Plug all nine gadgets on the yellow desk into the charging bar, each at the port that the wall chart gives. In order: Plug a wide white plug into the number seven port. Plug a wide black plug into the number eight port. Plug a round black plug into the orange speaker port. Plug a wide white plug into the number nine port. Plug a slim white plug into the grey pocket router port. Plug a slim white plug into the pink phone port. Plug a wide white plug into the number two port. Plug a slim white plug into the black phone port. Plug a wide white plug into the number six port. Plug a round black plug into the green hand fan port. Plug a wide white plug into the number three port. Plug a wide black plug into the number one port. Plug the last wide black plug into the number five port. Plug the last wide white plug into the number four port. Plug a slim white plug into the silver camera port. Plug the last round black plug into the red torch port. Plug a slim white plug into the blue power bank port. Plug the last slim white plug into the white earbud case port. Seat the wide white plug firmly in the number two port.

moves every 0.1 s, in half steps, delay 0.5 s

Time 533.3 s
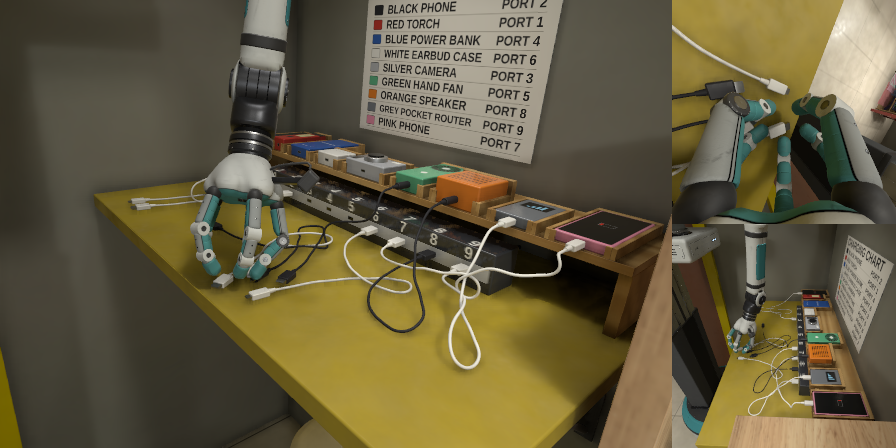C520 R470568391494588454402486486043t500471647i528491647m517523647r483524647l472491646e476411421

R490494501
R496488498
R500482498500502498500
R502476500498504496500t500501500i499501500m499499500r501499500
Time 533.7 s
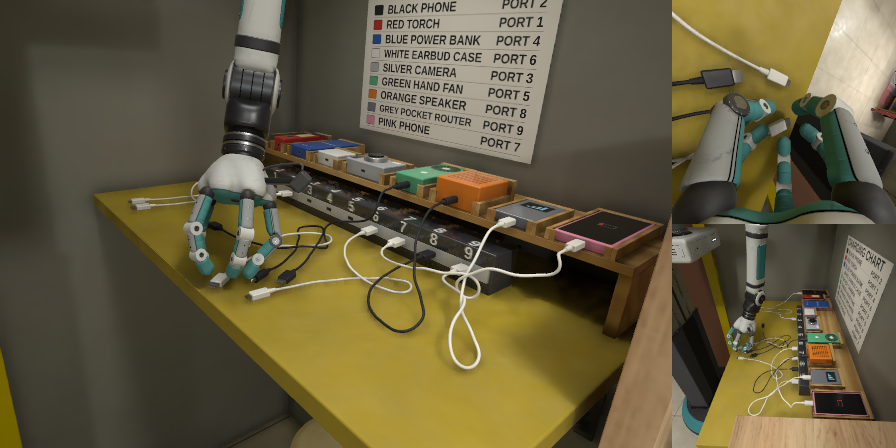C520 R467568392494588454402486486043t500471647i528491647m517523647r483524647l472491646e475411424

R502480504497508490500l501500500
R499488506494512483500
R499494508492514481500t500502499i497501499m498498499r501498499l502500499
R497498512490514479500t500505498i492502497m495494497r504494497l506502498
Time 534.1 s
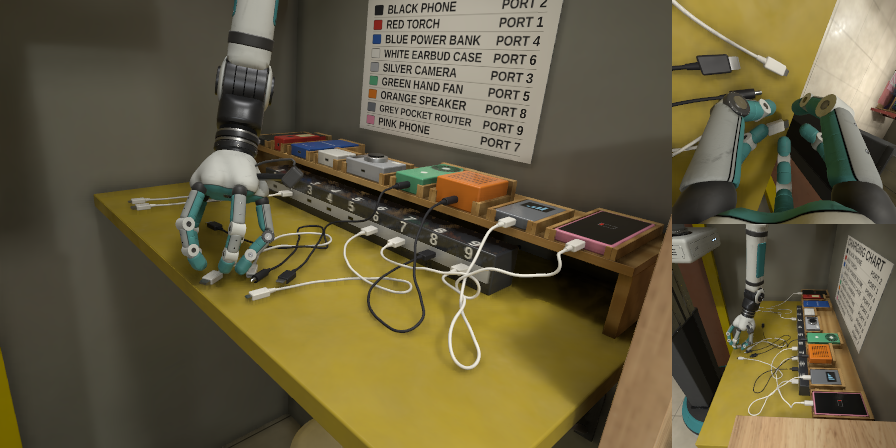C520 R465567393494588454402486486043t500471647i528491647m517523647r483524647l472491646e474409424

R497500512488514479500t500502500i498500500m499498500r501498500l501501500
R499500510488514481500t500503499i495501498m497496498r503496498l504502498
R499500510488514483500t500498501i502499501m502502501r498502501l498499501
R499500510488512483500t500499501i501500501m500501501r499501501l499499501
